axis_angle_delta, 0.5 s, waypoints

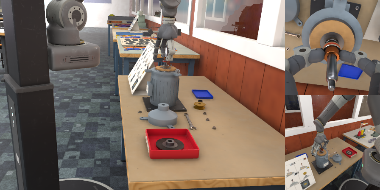R 563 5 241, 0 0 -100, 35 94 0, 24, tips 0 -26 158, 30 94 176, 0 22 160, -30 95 176. Base. Camera -317 -1035 488, 55 77 -31, 82 -57 4

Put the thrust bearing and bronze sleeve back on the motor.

position: 0.0 0.0 -1.5; rotation: 0.20 -0.98 0.10 0.1; gripper: 0.9; thumb: 0.0 0.9 -0.5; index: 0.0 0.0 0.0; middle: 0.0 -1.5 -0.8; ring: 0.0 0.0 0.0
base: 0.0 0.0 0.0
